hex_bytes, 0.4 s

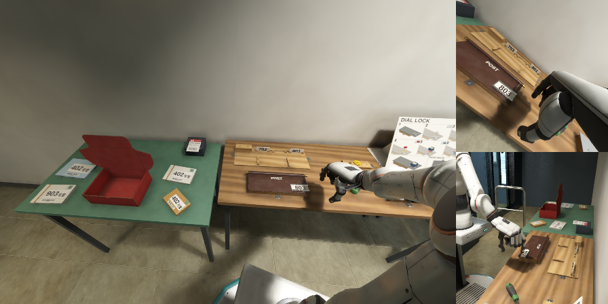R 448 645 436, 3 100 7, -2 -7 100, 57, tips 22 12 177, 21 120 178, 9 62 105, -14 57 94, -30 55 84. Base. Camera 742, 0 69 72, 100 0 0

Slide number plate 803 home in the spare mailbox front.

7AA7C06C98008008008EF8047F47FE800800800800800800800800800800800800800800800
